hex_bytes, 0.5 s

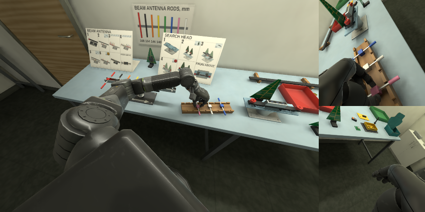R 547 288 -237, 0 100 1, 92 0 39, 96, tips 15 -12 123, 21 106 124, 4 106 125, -13 107 122, -28 104 102. L 220 506 396, 0 100 0, -100 0 1, 6, tips 15 -31 124, 16 -61 126, 6 -44 74, -10 -40 66, -21 -39 59. Base. Head 45 50. Camera 542, -2 79 62, 100 3 0

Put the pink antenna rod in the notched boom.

800800800800800800000800800800800800800800800800800800800800800800800800701800800800FFF81977E7D881486E7D98057FF7C580180A7C880B7EC7C2800800800800800
